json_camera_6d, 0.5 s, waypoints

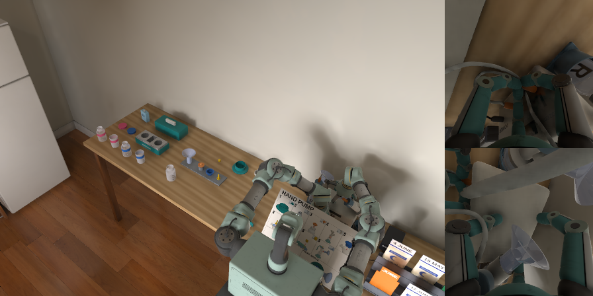R 592 249 1730, 2 52 85, 77 -55 32, 65, tips 0 -39 142, 36 21 143, -36 20 143. L 485 359 1747, 13 60 79, -44 -67 59, 0, tips 0 11 133, 2 -2 132, -7 -6 132. Base. Camera 1468, 1 -75 -67
{"right": {"position": [0.592, 0.249, 1.730], "rotation": [-0.639, -0.649, 0.413, 0.769, -0.552, 0.324], "gripper": 0.065, "thumb": [0.000, -0.039, 0.142], "index": [0.036, 0.021, 0.143], "middle": [-0.036, 0.020, 0.143]}, "left": {"position": [0.485, 0.359, 1.747], "rotation": [-0.886, 0.426, -0.180, -0.444, -0.674, 0.590], "gripper": 0.000, "thumb": [0.000, 0.011, 0.133], "index": [0.002, -0.002, 0.132], "middle": [-0.007, -0.006, 0.132]}, "base": [0.000, 0.000, 0.000]}

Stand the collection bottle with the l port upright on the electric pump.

{"right": {"position": [0.595, 0.262, 1.743], "rotation": [-0.641, -0.651, 0.407, 0.767, -0.559, 0.316], "gripper": 0.072, "thumb": [0.000, -0.052, 0.146], "index": [0.036, 0.021, 0.144], "middle": [-0.036, 0.019, 0.143]}, "left": {"position": [0.495, 0.349, 1.753], "rotation": [-0.889, 0.428, -0.165, -0.437, -0.679, 0.590], "gripper": 0.029, "thumb": [0.000, -0.014, 0.109], "index": [-0.027, 0.016, 0.094], "middle": [0.021, 0.012, 0.097]}, "base": [0.000, 0.000, 0.000]}
